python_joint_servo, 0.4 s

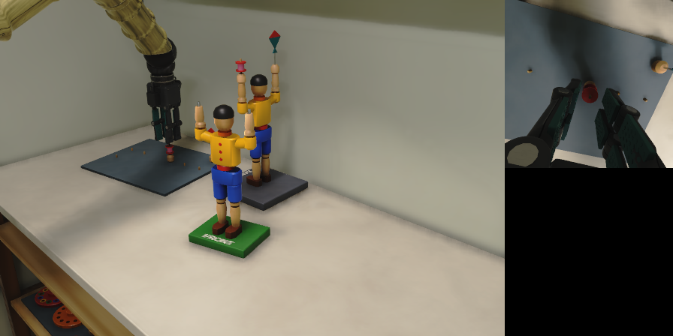R joints 119 7 22 70 -28 -55 30, 925 -133 94, 0 0 -100, -13 -99 0, 31. Torso joints 581. Base. Camera -173 -1106 598, 78 49 -39, 52 -85 -3
arm.servo_j([2.082, 0.128, 0.393, 1.225, -0.496, -0.965, 0.517])
arm.gripper.move(0.031)
torso.move(0.581)
base.move(0.000, 0.000, 0.000)

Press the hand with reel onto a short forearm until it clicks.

arm.servo_j([2.043, 0.123, 0.381, 1.215, -0.497, -0.931, 0.514])
